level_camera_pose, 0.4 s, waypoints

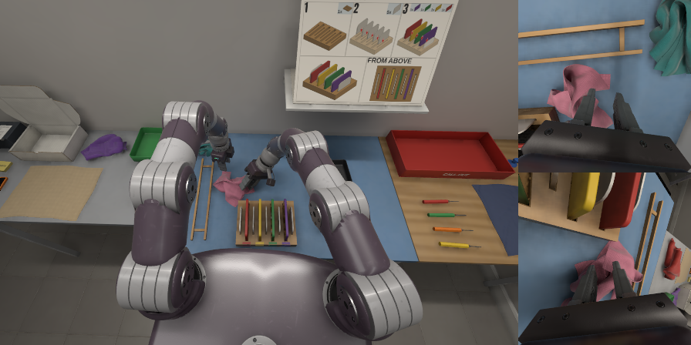R -52 824 461, -53 81 -25, -73 -59 -35, 30. L -143 791 548, 0 100 1, 25 -1 97, 34. Base. Head 5 57. Camera 1672, 0 84 54, 100 0 0
R487706365447581475427441465030 L464698387500600501525499597034 B500500500 E500500

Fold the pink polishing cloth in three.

R483707363448582477426443466026 E501500
